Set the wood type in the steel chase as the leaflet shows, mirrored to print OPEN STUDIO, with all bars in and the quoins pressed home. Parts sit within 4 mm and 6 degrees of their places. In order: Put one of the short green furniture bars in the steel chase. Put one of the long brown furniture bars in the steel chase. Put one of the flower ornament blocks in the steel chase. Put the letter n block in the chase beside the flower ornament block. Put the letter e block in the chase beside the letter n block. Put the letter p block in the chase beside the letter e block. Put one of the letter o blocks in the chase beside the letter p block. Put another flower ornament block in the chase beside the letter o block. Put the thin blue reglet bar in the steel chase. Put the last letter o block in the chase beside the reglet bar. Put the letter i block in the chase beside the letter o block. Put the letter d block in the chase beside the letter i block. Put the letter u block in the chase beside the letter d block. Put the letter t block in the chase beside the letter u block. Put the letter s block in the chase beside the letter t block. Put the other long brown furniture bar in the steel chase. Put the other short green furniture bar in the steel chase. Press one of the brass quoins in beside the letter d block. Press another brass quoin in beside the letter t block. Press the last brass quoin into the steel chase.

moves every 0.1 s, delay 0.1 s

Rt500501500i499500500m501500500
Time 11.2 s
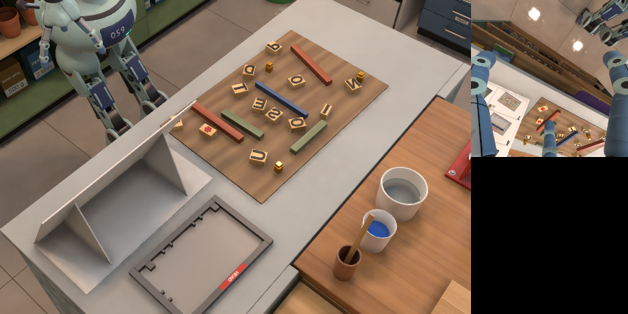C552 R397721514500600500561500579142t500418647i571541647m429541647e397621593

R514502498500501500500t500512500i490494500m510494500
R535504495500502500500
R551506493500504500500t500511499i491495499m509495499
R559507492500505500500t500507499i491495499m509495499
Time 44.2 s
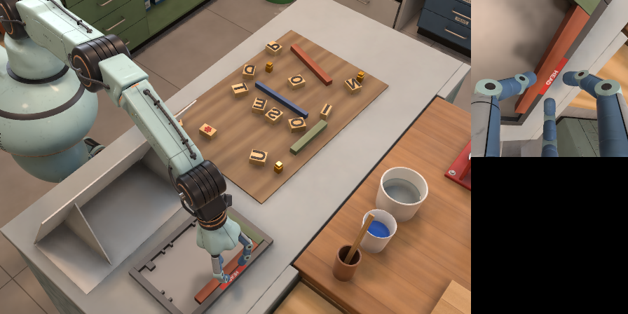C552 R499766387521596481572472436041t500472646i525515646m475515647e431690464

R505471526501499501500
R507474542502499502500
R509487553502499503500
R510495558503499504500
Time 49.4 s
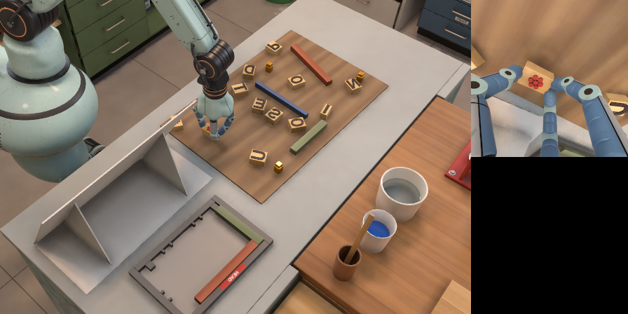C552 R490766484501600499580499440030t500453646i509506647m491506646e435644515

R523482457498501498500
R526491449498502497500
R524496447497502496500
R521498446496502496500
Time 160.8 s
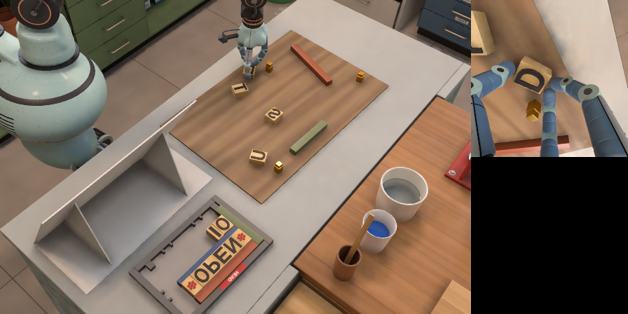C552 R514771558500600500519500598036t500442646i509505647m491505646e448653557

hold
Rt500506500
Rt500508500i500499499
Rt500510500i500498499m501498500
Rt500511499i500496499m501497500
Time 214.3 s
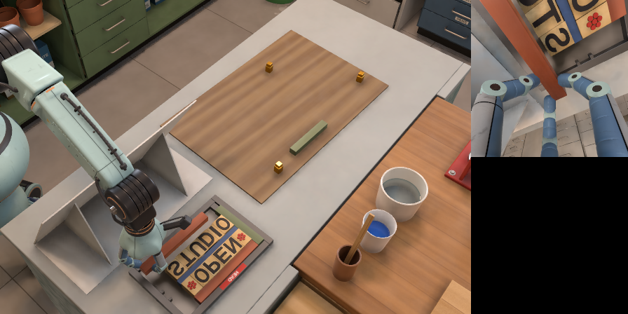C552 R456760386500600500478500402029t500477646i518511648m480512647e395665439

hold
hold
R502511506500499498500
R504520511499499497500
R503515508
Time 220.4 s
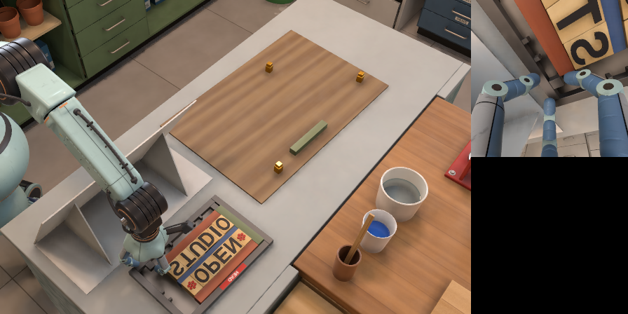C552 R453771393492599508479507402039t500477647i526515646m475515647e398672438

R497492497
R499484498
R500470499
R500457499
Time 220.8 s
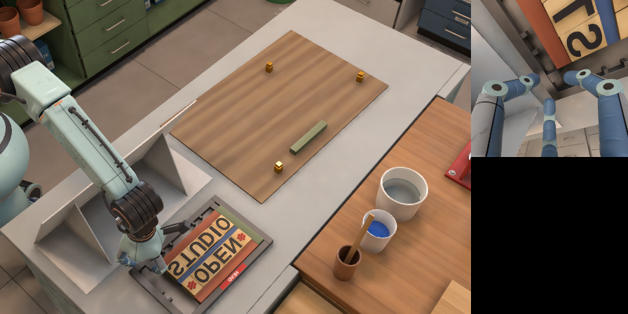C552 R452768392494599508479507403039t500477647i526515646m475515647e396670438

R499449500499500499500
R499445500
R499443499499501499500
R499445499498501499500
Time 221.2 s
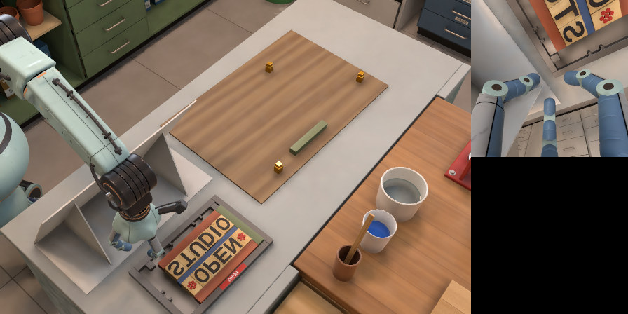C552 R452746391495600507479506402039t500477647i526515646m475515647e392659441

R499443499498501498500
R499445499498500499500
R499443499498500499500
R499444499498501498500
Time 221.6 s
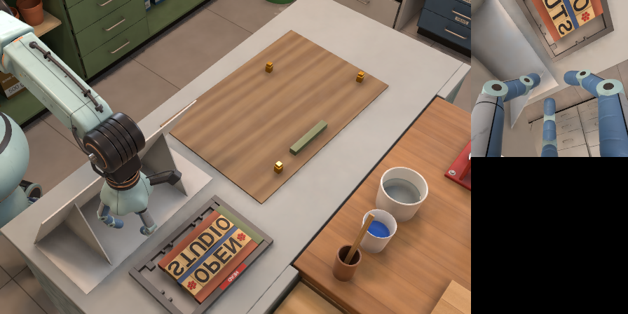C552 R452722391498600504478503403039t500477647i526515646m475515647e387651444

R499445499498501498500
R499447499498501499500
R499457499
R500467499500500500500
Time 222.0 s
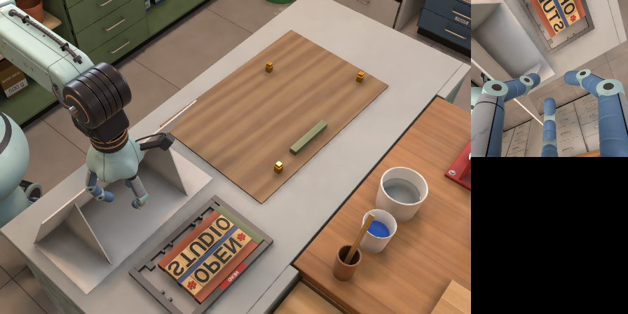C552 R451697391501600500477501403039t500477647i526515646m475515647e385648445

R500483500500500500500
hold
hold
hold
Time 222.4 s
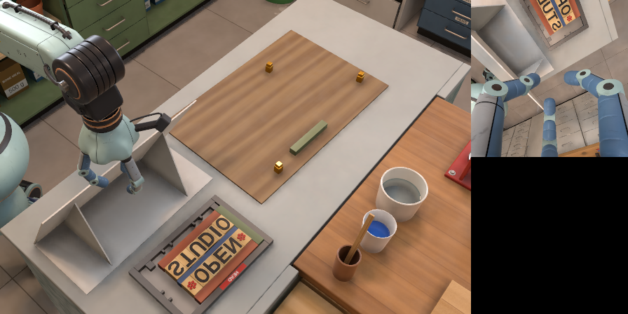C552 R451688391501600500477500403039t500477647i526515646m475515647e386650443

hold
hold
Rt500511499i505503500m509495501
hold
Rm509494500
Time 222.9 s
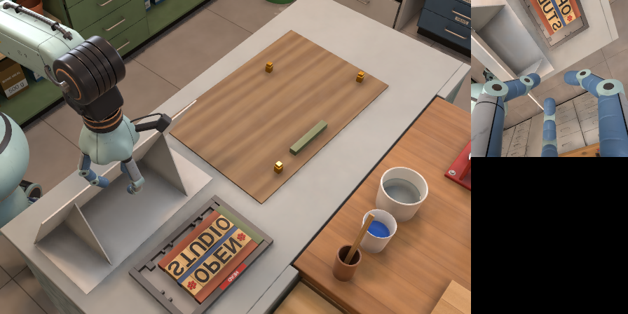C552 R451688391501600500477500403037t500479647i527516646m476514647e386651443

Rm510494499
Rt500501500
hold
Rm502499499
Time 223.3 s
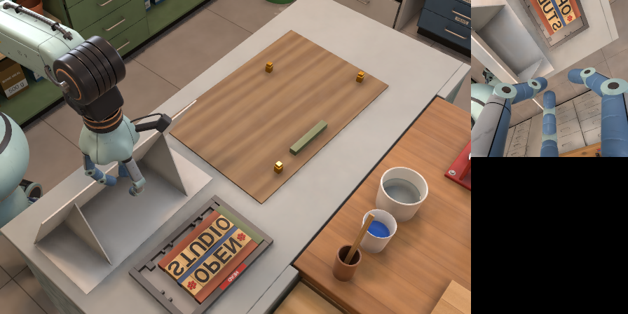C552 R451688391501600500477500403025t500488646i531518646m488507647e386651443

hold
hold
B504501500
B514505500
B528511501
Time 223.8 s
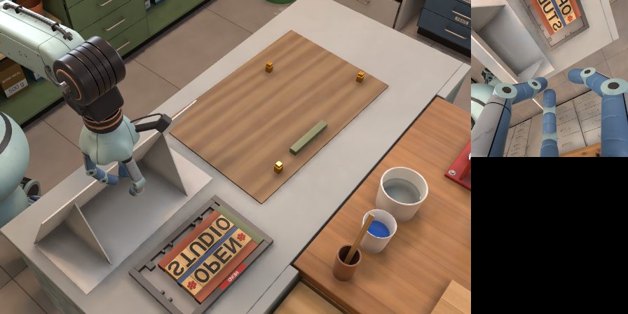C552 R451689391501600500477500403024t500488646i531518646m490506646e386651443

B541517502
B549520502
B552521502
B549520501
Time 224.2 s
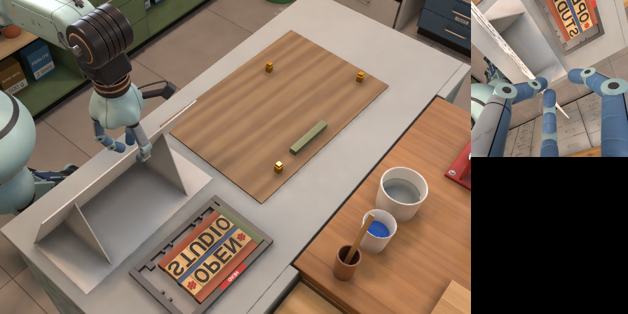C552 R452688413501600500477500403024t500488646i531518646m490506646e386651461

B544517501
R500500499 B532512501
B518507501
B506502500
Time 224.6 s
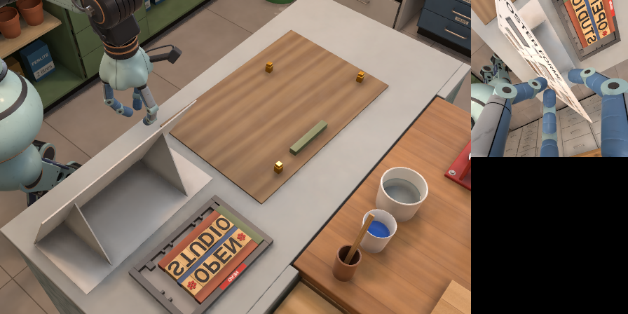C552 R453688432501600500477500403024t500488646i531518646m490506646e387651481

B505496500
B512492500
B521488500
B530484500
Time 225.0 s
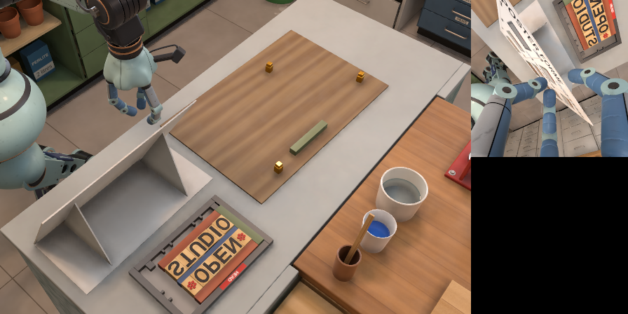C552 R455688433501600500477501403024t500488646i531518646m490506646e389651484

B536481501
B542478501
B547475500
B551472500
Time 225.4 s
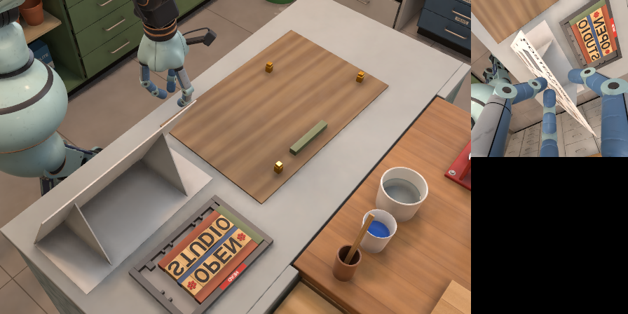C552 R470688446501600500478500403024t500488646i531518646m490506646e403651495

B555470501
B558469501
B559468500
B561467500
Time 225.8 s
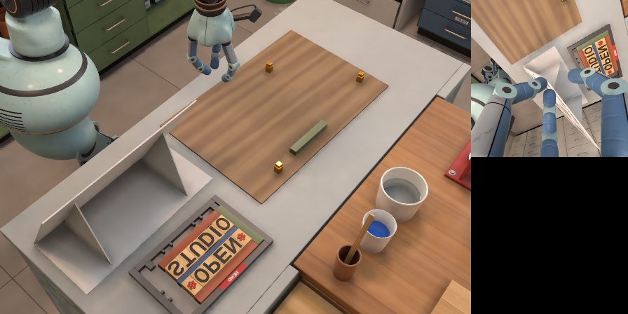C552 R492688464501600500478500403024t500488646i531518646m490506646e424651513

B561467500
B560467501
B559467501
B555470501
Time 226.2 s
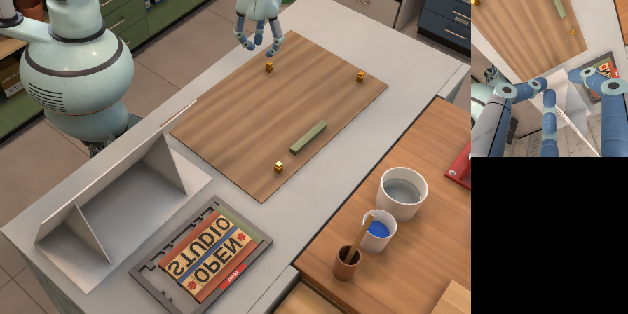C552 R516688483501600500478500402024t500488646i531518646m490506646e448651532

B552472500
B548474500
B543477500
B536481500
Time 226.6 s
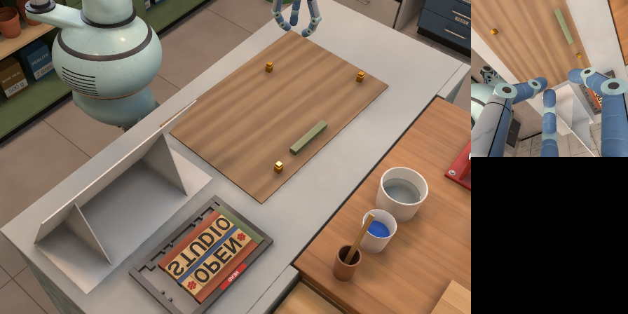C552 R536688500500600500478500402024t500488646i531518646m490506646e468651549

B530484500
B522487500
B516491501
B508496501
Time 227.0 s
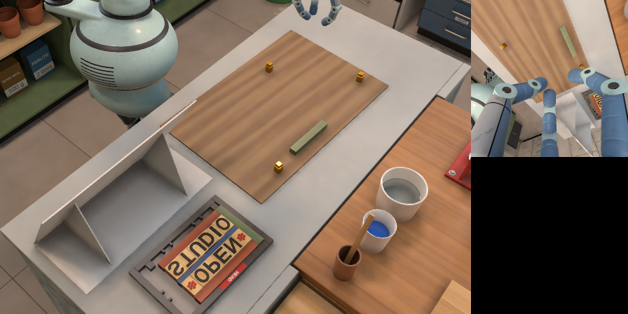C552 R547688509500600500478500402024t500488646i531518646m490506646e480651559

hold
hold
hold
hold
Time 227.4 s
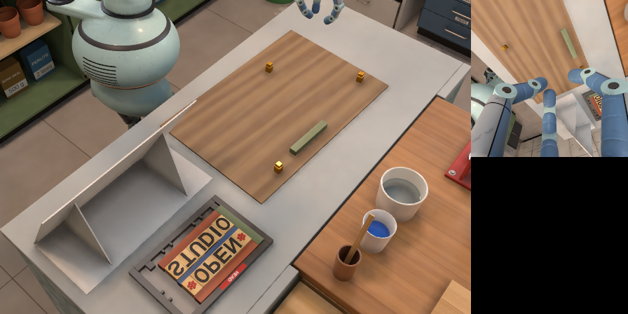C552 R547688509501600500478500402024t500488646i531518646m490506646e482651560

hold
hold
hold
R503522497
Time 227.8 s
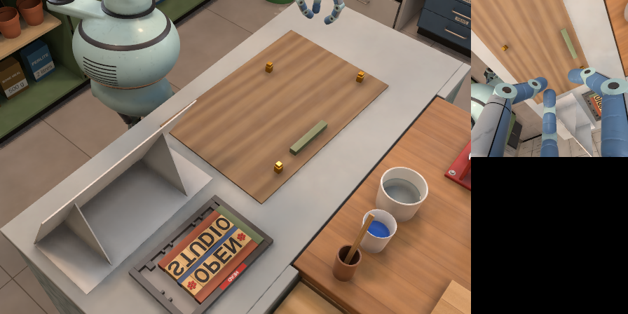C552 R548688509501600500478500402024t500488646i531518646m490506646e482651560

R507545494
R509555493
R510558492
R509559492
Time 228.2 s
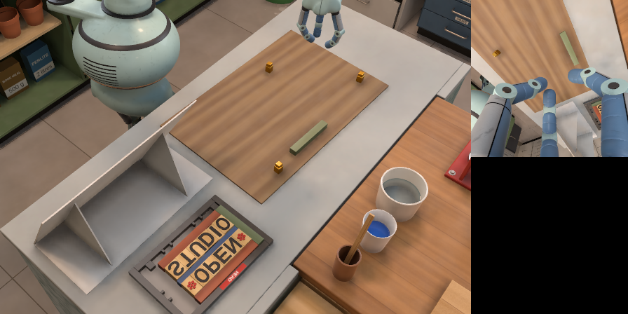C552 R551707507500600500478500402024t500488646i531518646m490506646e483652561

R509560492
R509560492
R509560492
R509560492
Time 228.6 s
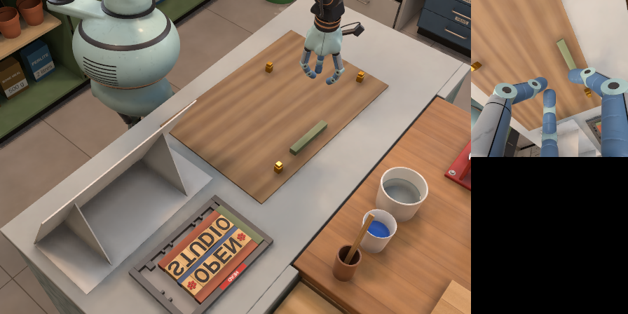C552 R555734503500600500478500402024t500488646i531518646m490506646e487660558

R509558492
R507549494
R504537497
R501521499
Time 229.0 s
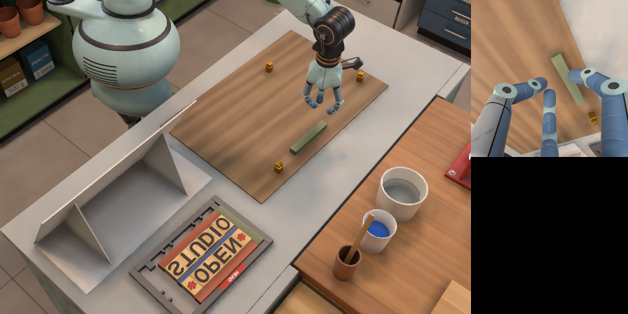C552 R559757500500600500478500402024t500488646i531518646m490506646e492673553

R500506499
R500500500
R500500500
R500502500
R501513499500501501500
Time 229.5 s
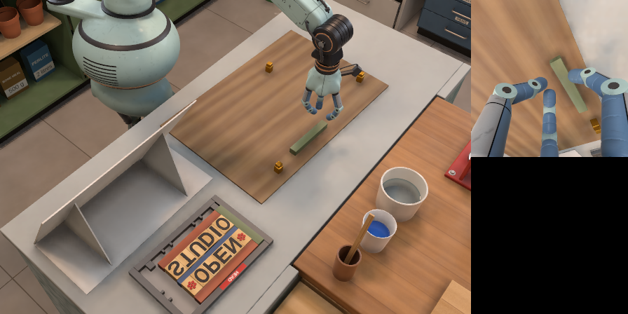C552 R559761500501600500478500402024t500488646i531518646m490506646e493675553

R503524498
R503527498
R501521499
R500512500
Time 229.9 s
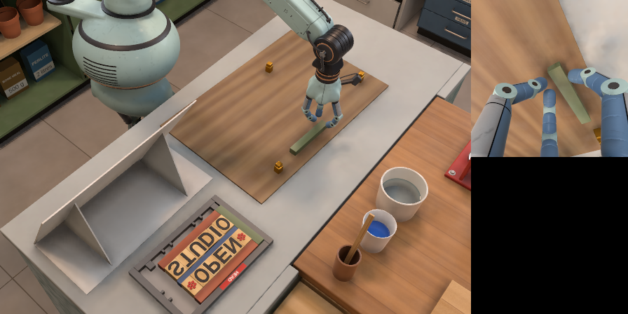C552 R560769500499600500477500403024t500488646i531518646m490506646e495681551

hold
hold
hold
Ri490494500
hold
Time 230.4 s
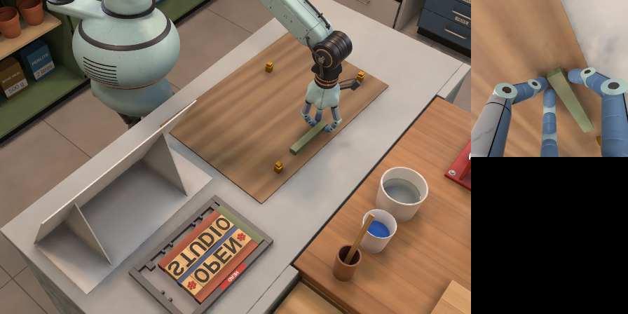C552 R560772500500600500477500403024t500488646i531518646m490506646e495683551

hold
Ri495497500
Ri492495499
Rt500501500i490494498
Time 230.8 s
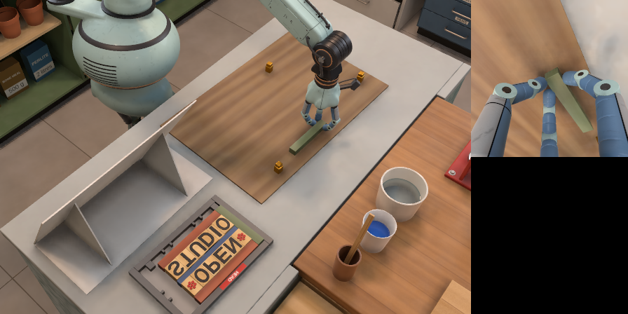C552 R560772500500600500477500403019t500488647i524514647m490506647e495683551

Rt500502500i488493497m501501500
Rt500503500i487492496m502502500
Rt500504499i486492494m503503500
Rt500505499i486491493m505504500
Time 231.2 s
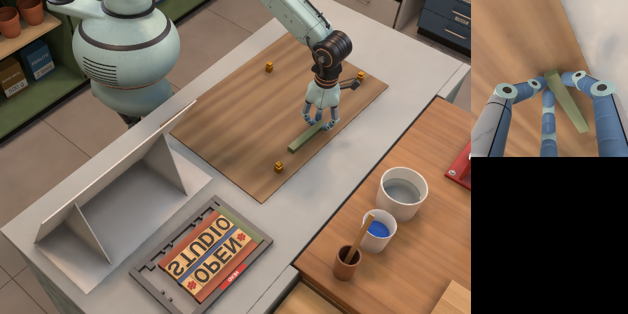C552 R560772500500600500477500403018t500487647i522513648m489505647e495683551

hold
hold
R500481502500498500500t500500499i499499499m501501499
R500460505500495500500t500500497i499498498m502501498
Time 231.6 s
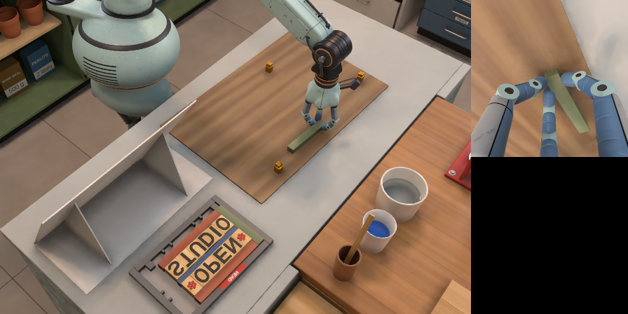C552 R560772500500600500477500403017t500488648i522513648m489506648e495683551

R500448510500484500500t500500496i498496497m503501497
R501446515500472500500t500501495i495494495m504501496
R501449517501465500500t500502497i493493495m503501498
R501452518501462500500t500504500i493494497m499500501
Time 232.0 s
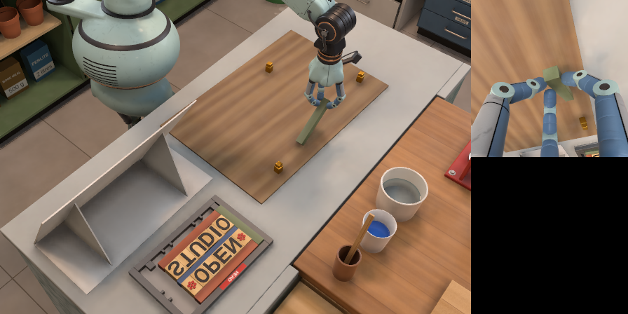C552 R560752504500600500500500400017t500487645i523512646m492506645e493670556

R501457518501462501500
R501457517501461501500t500499503i503504503m498499502
R501461516501462500500i505505504
R501477510501477500500
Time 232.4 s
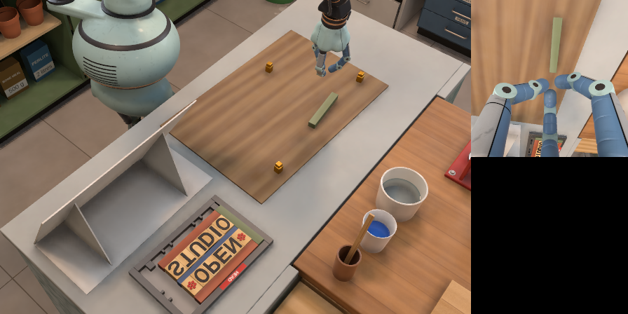C552 R560732512500600500556500417011t500490645i517508643m491506646e490660562

R500493503501493501500
R500500500501499501500
hold
hold
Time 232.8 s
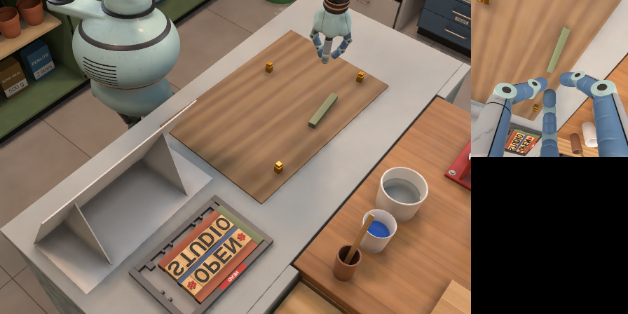C552 R560726514500600502572501431016t500488646i521512647m490506646e489658563

R500516492500498500500
R500533483499495500500
R500544478499493500500
R500545478499492499500
